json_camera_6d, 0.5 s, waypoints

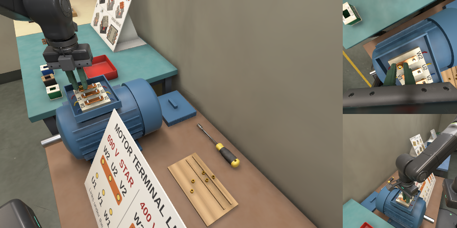R -279 -89 620, -1 72 70, 98 -12 13, 16. Base. Camera 629, 1 -71 -70
{"arm": {"position": [-0.279, -0.089, 0.620], "rotation": [-0.176, -0.688, 0.704, 0.984, -0.116, 0.133], "gripper": 0.016}, "base": [0.000, 0.000, 0.000]}

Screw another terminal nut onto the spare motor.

{"arm": {"position": [-0.259, -0.106, 0.593], "rotation": [-0.175, -0.688, 0.704, 0.985, -0.115, 0.132], "gripper": 0.016}, "base": [0.000, 0.000, 0.000]}
